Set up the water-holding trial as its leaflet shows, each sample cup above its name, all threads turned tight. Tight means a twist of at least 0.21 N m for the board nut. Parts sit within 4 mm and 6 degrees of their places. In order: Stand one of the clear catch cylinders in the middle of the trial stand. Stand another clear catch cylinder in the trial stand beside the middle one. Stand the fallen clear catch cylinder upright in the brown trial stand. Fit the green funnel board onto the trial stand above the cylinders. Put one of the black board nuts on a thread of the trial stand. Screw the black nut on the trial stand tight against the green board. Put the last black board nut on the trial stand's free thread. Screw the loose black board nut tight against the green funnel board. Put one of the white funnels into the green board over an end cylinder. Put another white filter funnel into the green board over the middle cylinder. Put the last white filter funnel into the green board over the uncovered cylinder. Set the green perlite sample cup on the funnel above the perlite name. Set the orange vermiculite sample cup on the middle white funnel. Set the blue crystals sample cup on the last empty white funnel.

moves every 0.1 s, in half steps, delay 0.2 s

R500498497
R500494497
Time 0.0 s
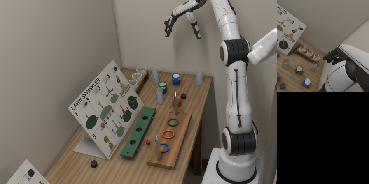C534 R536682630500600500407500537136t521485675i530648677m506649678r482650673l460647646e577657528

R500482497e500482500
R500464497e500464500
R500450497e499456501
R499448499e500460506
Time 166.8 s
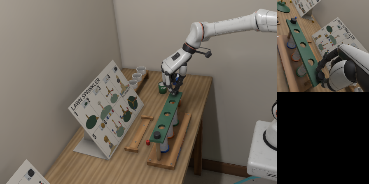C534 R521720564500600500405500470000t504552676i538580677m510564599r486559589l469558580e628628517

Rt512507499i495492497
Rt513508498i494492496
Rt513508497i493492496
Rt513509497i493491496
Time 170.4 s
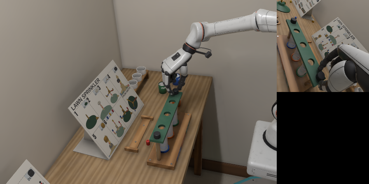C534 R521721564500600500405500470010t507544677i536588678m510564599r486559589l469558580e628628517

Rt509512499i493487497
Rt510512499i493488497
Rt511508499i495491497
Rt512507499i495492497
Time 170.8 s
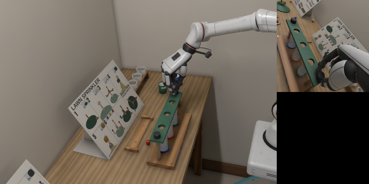C534 R521720564500600500405500470000t505552677i537580678m510564599r486559589l469558580e628628517

Rt513507498i494492496
Rt513508498i493491496
Rt514510497i493491496
Rt514511496i493490495
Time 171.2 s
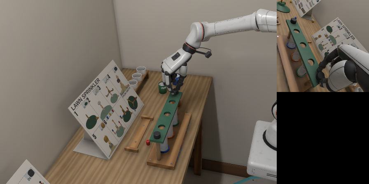C534 R520720564500600500405500470005t509548677i533584678m510564599r486559589l469558580e628628517

Rt513513496i494488496
Rt510514496i496487496
Rt508514496
Rt501498499i499502499
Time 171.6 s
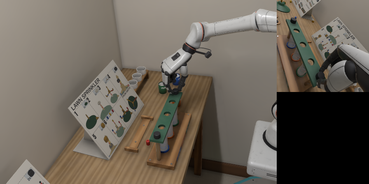C534 R520721564500600500405500470009t519545677i524587678m510564599r486559589l469558580e628628517

Rt500495500i500505500
Rt498496500i502504500
R501498499t492499500i508501500
Rt485504500i513496500
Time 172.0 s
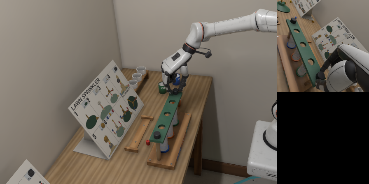C534 R521721564500600500405500470015t521541677i523591678m510564599r486559589l469558580e628628517

Rt483508500i515492500
Rt489509500i510492500
Rt499510499i502491499
Rt507512499i495489497
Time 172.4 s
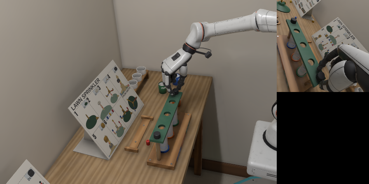C534 R521721564500600500405500470005t503547677i540584678m510564599r486559589l469558580e628628517

Rt511512498i493487496
Rt512508499i495491497
Ri495492497
Rt512507499i494492497
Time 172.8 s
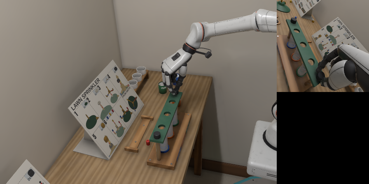C534 R521721564500600500405500470000t505552676i538580678m510564599r486559589l469558580e628628517

Rt513508498i494492496
Rt514509497i493491496
Rt514511496i493491495
Rt513512496i493490496
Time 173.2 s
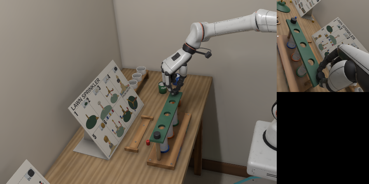C534 R520721564500600500405500470005t511547677i532584678m510564599r486559589l469558580e628628517

Rt512513496i495488496
Rt510514496
Rt503499500i498501500
Rt501496500i499504500
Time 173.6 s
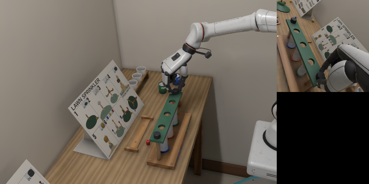C534 R520721564500600500405500470009t520545677i523587678m510564599r486559589l469558580e628628517

Rt500496500i500505500
Rt495498500i505503500
Rt488502500i512499500
Rt484507500i516493500
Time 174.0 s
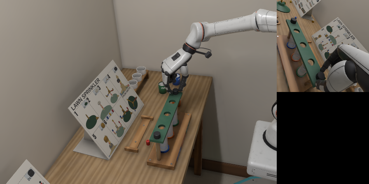C534 R520721564500600500405500470015t521541677i523591678m510564599r486559589l469558580e628628517

Rt486509499i513491499
Rt495509499i505491499
Rt504511499i497490498
Rt510512499i493487497
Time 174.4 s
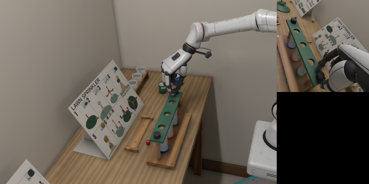C534 R520721564500600500405500470004t502548676i541584678m510564599r486559589l469558580e628628517

Rt512508500i494491498
Rt512508499i495492497
Rt512508499i494492497
Rt513508498i494492496
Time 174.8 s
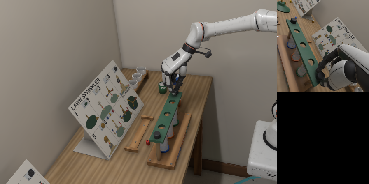C534 R520720564500600500405500470000t506551677i537580678m510564599r486559589l469558580e628628517

Rt513509497i493491496
Rt514510496i493491495
Rt514512496i494490495
Rt513513496i495488496
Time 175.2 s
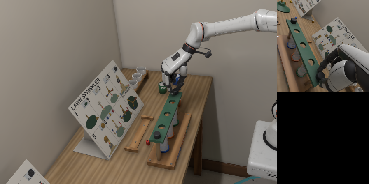C534 R520721564500600500405500470007t512546677i530585678m510564599r486559589l469558580e628628517

Rt510514496i496487496
Rt503500500i496500500
Rt501497500i499503500
Rt500496500i500504500
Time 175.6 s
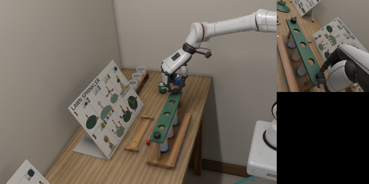C534 R520721564500600500405500470010t521544677i522587678m510564599r486559589l469558580e628628517

Rt497497499i503503499
Rt491500500i509500500
Rt485505500i515496500
Rt484509500i514492500
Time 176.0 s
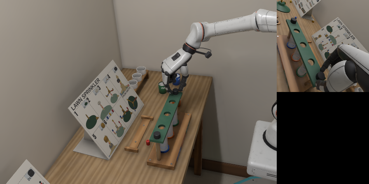C534 R521721564500600500405500470016t517540677i527591678m510564599r486559589l469558580e628628517

Rt491509500i508492500
Rt501510499i500491499
Rt509512498i495488497
Rt510512498i493487496
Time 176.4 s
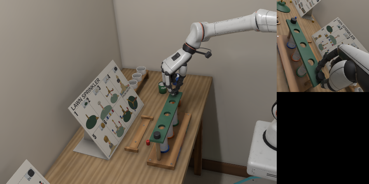C534 R521721564500600500405500470000t503551677i540581678m510564599r486559589l469558580e628628517

Rt511508499i494491497
Rt512507499i495492497
Rt513508499i495492497
Rt513509498i494492496
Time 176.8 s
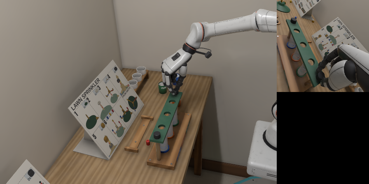C534 R521721564500600500405500470001t506550677i536581678m510564599r486559589l469558580e628628517

Rt514509497i493491496
Rt514511496i493490495
Rt514512496i494489496
Ri496488496
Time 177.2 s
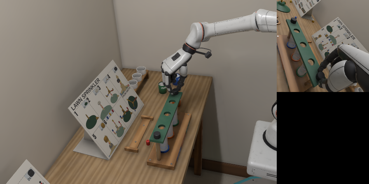C534 R520721564500600500405500470008t514546677i529586678m510564599r486559589l469558580e628628517

Rt510514496i498487496
Rt503498500i498502500
Rt501496500i499505500
Rt499496500i500505500
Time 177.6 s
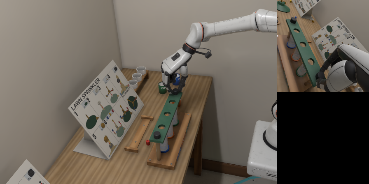C534 R520721564500600500405500470011t521544677i522588678m510564599r486559589l469558580e628628517

Rt493498500i506502500
Rt487503500i513497500
Rt484508500i516493500
Rt488509499i511491499
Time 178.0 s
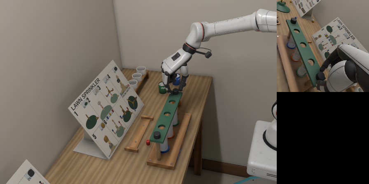C534 R520721564500600500405500470015t514541677i530591679m510564599r486559589l469558580e628628517

Rt497509499i503491499
Rt505511499i496489498
Rt510513499i493487497
Rt512508499i495491497
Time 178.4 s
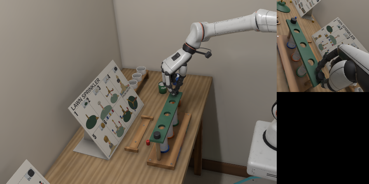C534 R521721564500600500405500470000t504551676i539580678m510564599r486559589l469558580e628628517

Ri495492497
Rt512508498i494492496
Rt513508498i494492496
Rt514509497i494491495
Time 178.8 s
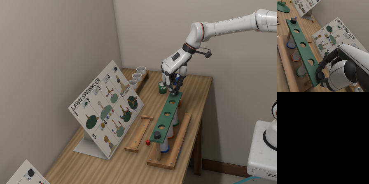C534 R520721564500600500405500470002t507549677i536582678m510564599r486559589l469558580e628628517

Rt514510497i493490496
Rt513512496i493489496
Rt512513496i494488496
Rt511515496
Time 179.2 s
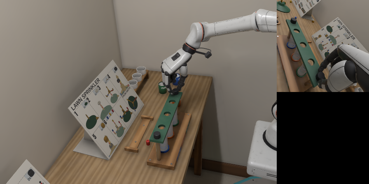C534 R520721564500600500405500470009t515544677i527586678m510564599r486559589l469558580e628628517

Rt503500500i498501500
Rt500497500i499504500
Rt500496499i500504499
Rt496497499i504503499
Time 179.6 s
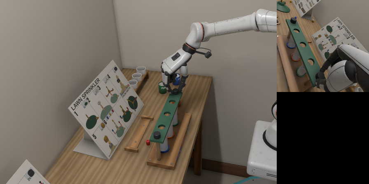C534 R520721564500600500405500470011t522543677i522588679m510564599r486559589l469558580e628628517

Rt489501500i510499500
Rt484506500i515495500
Rt485509500i514492500
Rt493509500i507492500
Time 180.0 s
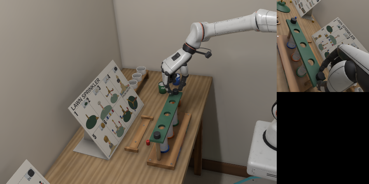C534 R521721564500600500405500470013t510542677i533589678m510564599r486559589l469558580e628628517

Rt502510500i498490499
Rt509512499i493487497
Rt511512498i494488496
Rt511508499i495491497
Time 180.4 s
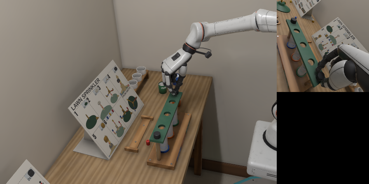C534 R521721564500600500405500470000t504552677i538580678m510564599r486559589l469558580e628628517

Rt512507499i495492497
Rt513507498i494492496
Rt514508498i494492496
Rt514510497i493491496
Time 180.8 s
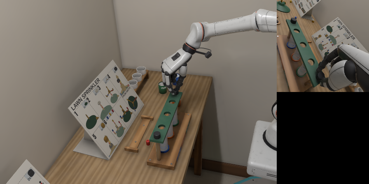C534 R520721564500600500405500470001t507550677i536582678m510564599r486559589l469558580e628628517

Rt514511497i493490496
Rt513512496i494489496
Rt512514496i496487496
Ri498487496
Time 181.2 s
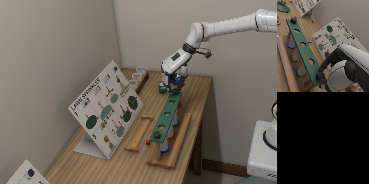C534 R520721564500600500405500470008t515545677i527586678m510564599r486559589l469558580e628628517

Rt502498499i498502499
Rt501495499i500505499
R501498499t499496500i502504500
Rt492499500i507501500
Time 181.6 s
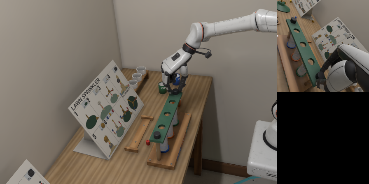C534 R520721564500600500405500470012t521543677i522589678m510564599r486559589l469558580e628628517

Rt485504500i513496500
Rt483508500i515493500
Rt489509500i510492500
Rt499510499i502491499
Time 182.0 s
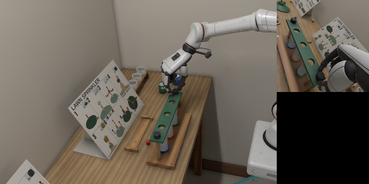C534 R520721564500600500405500470010t506544677i537587678m510564599r486559589l469558580e628628517

Rt508512499i496488498
Rt511513498i493487496
Rt512508499i495491497
Ri495492497
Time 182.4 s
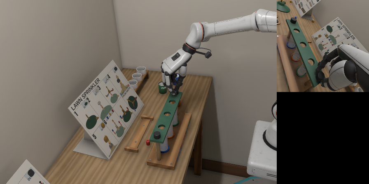C534 R520721564500600500405500470000t505552676i538579678m510564599r486559589l469558580e628628517

Rt512507499i494492497
Rt513508498i493492496
Rt514509497i493491495
Rt515510497i493490496
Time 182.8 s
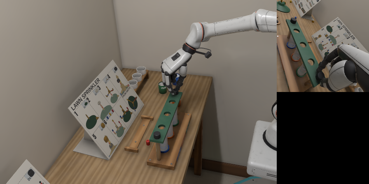C534 R520721564500600500405500470002t507549677i535582678m510564599r486559589l469558580e628628517

Rt515512496i494489496
Ri495488496
Rt511515496
Rt504499500i498501500
